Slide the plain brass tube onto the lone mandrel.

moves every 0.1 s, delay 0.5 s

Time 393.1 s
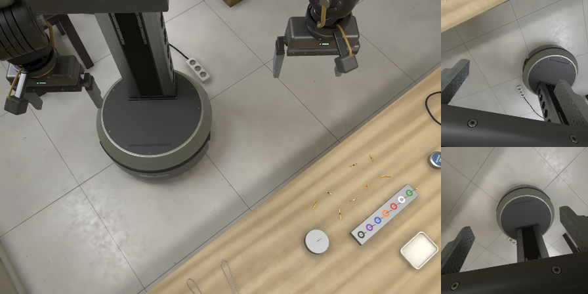C567 R423666342500600500400500497110e374569383 L540655353500600500400500498110e549578415

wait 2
L501500500500501500500
L504500500499503500500
L507500501498505501500
L511501502497507501500
L513502502496509501500
L516503502496511501500e509505513
L518503502495513501500e509505515
L520504503494515501500e511507517
L522506504493517501500e513510519
L524508504492519501500
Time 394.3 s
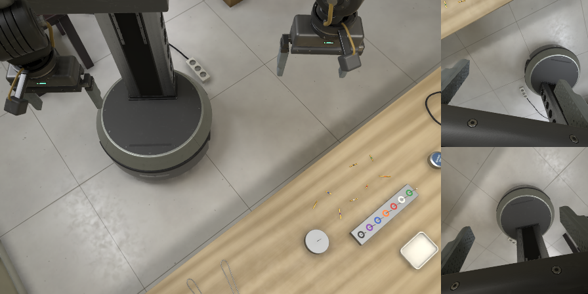C567 R423666341500600500400500497110e374569383 L543655353499600498400499504110e551579418

L525510504492521500500
L525512504491523499500
L525514504490524498500e515518521
L524517503489525497500e515520521
L524520503489526496500e515523520
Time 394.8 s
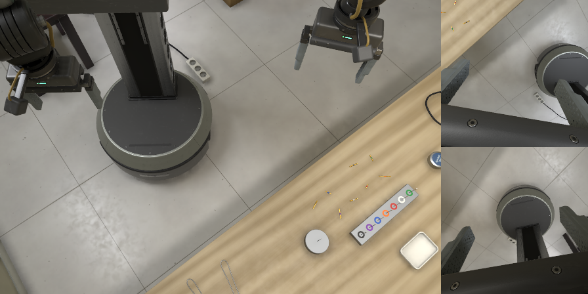C567 R422666342500600500400500497110e374569383 L553658355495599488405499531110e558584428

L522523502488528495500e517527519
L520525501488529494500
L518528499487530493500
L515531497487530492500e515534513
L511532495486531491500e514535510
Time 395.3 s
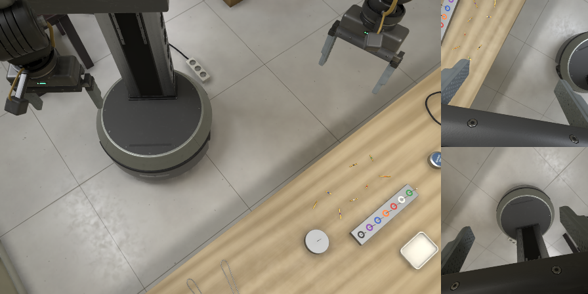C567 R423666342500600500400500497110e374569383 L566665356489596474426509567110e566595438

L507534492486532489500e513536507
L505534490485532488500e511535504
L501534488485532487500e510536502
L497534485485532486500e508533497
L493534483485532485500e507533494
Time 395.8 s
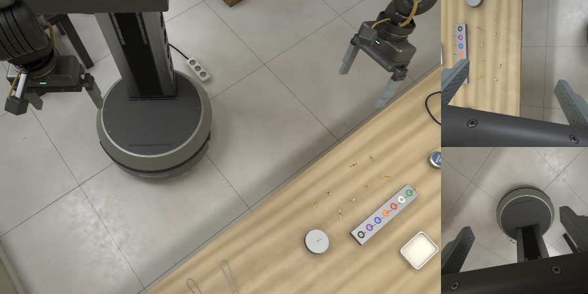C567 R423666342500600500400500497110e374569383 L575679356482590461470532590110e574610445

L490533481485531484500e506532492
L488530479485530483500e505530491
L486528479485529483500e503528488
L483527478486529483500e502525485
L481524477486529483500e501523483
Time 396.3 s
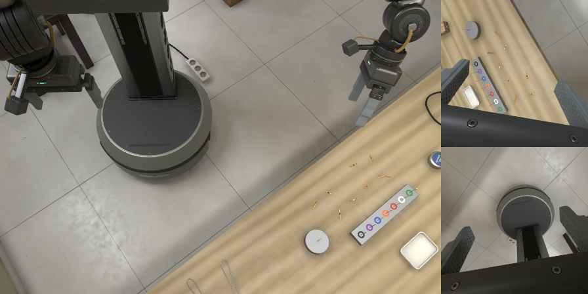C567 R423666342500600500400500497110e374569383 L576696350476583451529555578110e578628445

L481522477486527483500
L481518478486525483500
L481516478487524483500
L481514480488523484500e499516483
L482512480489521485500e498510483
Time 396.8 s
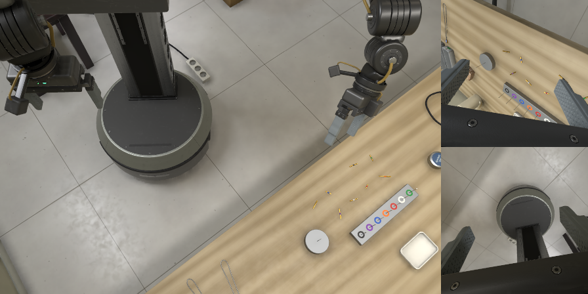C567 R423666342500600500400500497110e374569383 L570710340472578444573555540110e580640440

L483509482490518486500e498506484
L484508484491517487500e498507484
L486507486492515488500e498505486
L488505488492513490500
L490504490494510492500
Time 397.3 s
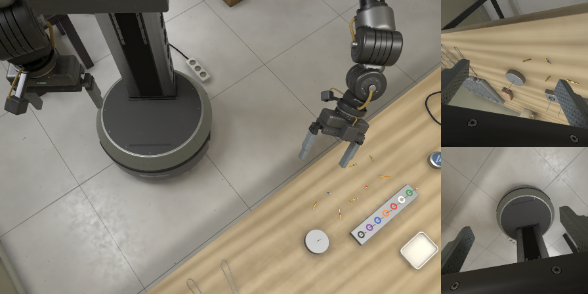C567 R423666342500600500400500497110e374569383 L561720329468574441594534492110e580650431

L492503492495508493500
L494502494496506495500
L495501497498504497500
hold
L499499499
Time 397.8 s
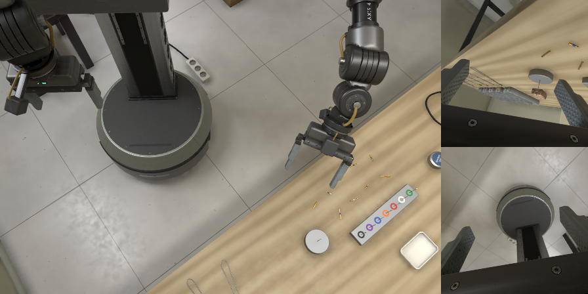C567 R423666342500600500400500497110e374569383 L553723321466571439592510461110e578653423

hold
hold
L501500500500500500460
L503502498500501500460
L506504494500501500460
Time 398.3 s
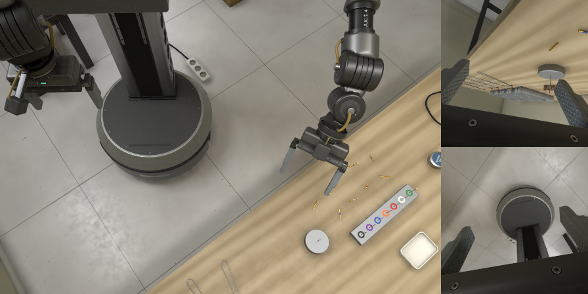C567 R423666342500600500400500497110e374569383 L550725319466571438588500452110e578654421

L510507490500502500460
L515510486500502499460
L517514483500502500460
L518518483499501500460
L514519486499502500470
L509518492
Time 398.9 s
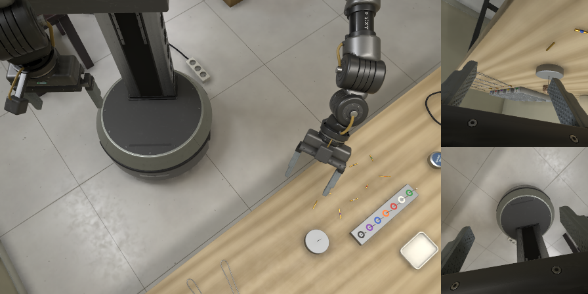C567 R423666342500600500400500497110e374569383 L553726316465571439587500451077e577656419

L504514496500501499500
L502510499500501499500
hold
hold
hold
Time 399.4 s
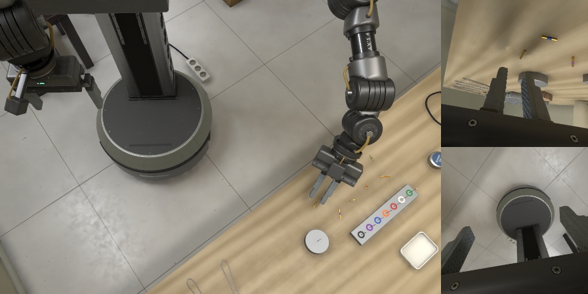C567 R423666342500600500400500497110e374569383 L560734309463570439585500448018e574660411

L499503500
L499506500
L499508500501500501500
L500506500
hold
hold
